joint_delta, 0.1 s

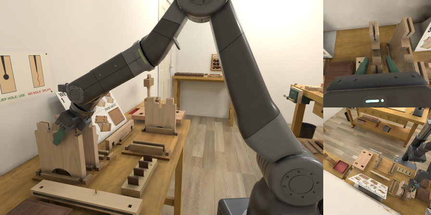R joints 16 37 81 -4 25 6, 666 -244 166, 56 -19 -80, -32 -95 0, 50. Torso joints 426. Base. Camera 387 377 441, -7 -96 -27, -100 7 1

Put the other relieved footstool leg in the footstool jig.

R500500500500500500460
